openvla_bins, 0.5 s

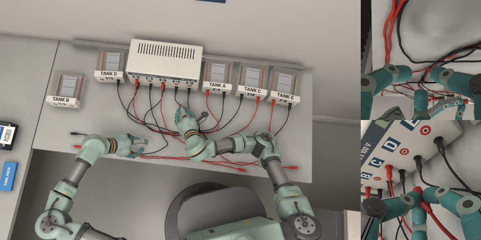R 6 -44 1203, -24 -67 70, 21 67 71, 5, tips 0 -8 146, 12 4 147, -10 4 147. L -164 104 1176, 62 3 78, -58 -64 49, 26, tips 0 21 146, 18 -10 147, -18 -10 147. Base. Camera 1242, 0 -25 -97

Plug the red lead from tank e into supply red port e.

144 95 146 144 133 191 0 128 128 128 128 128 128 128 128 128 122 139 121 128 128 128 46 128 128 128 128 128 128 128 128 128 128 128 128
